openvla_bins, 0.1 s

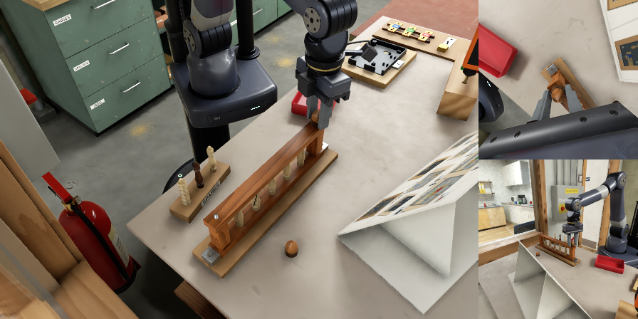R 161 -87 789, 6 68 73, 46 63 -63, 30. Camera 1561, -7 -69 -72

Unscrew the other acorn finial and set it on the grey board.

128 128 128 128 129 129 0
